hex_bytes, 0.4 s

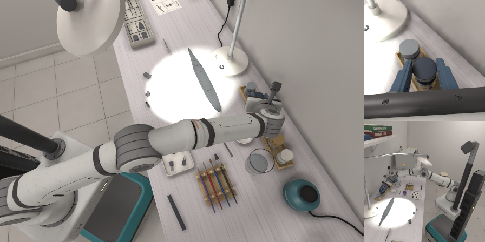R 265 644 399, 19 59 78, 97 -1 -24, 39. Camera 718, -5 91 42, 100 6 0

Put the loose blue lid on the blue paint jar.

7AD801841800800800FF7
